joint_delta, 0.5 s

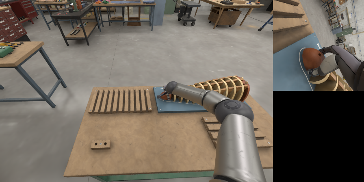R joints 94 37 57 69 -117 -39 46, 658 -242 56, 2 -25 -97, 100 6 1, 63, tips 13 4 105, 20 79 107, 5 79 105, -8 36 47. Torso joints 840. Base. Camera 132 -4 653, 69 -2 -72, -3 -100 0

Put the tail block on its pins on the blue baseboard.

R484485496483486495539485t500515500i500497500m500488499r500500500 B500500500
